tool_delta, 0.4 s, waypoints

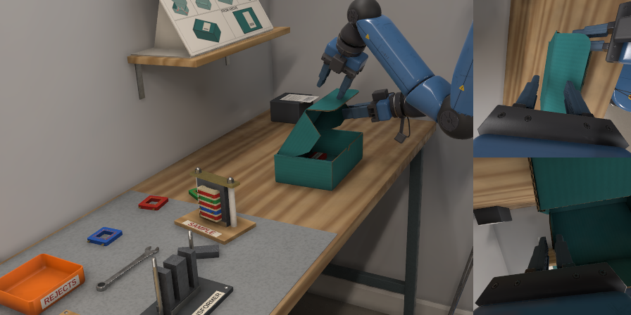R 277 461 1500, -86 21 46, -47 3 -88, 18. L 217 363 1407, -26 85 45, 76 47 -45, 49. Base. Camera 595, -2 36 93, 100 7 0

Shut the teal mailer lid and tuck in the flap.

R487463471497518503527 L500500499500500500500 B500500500
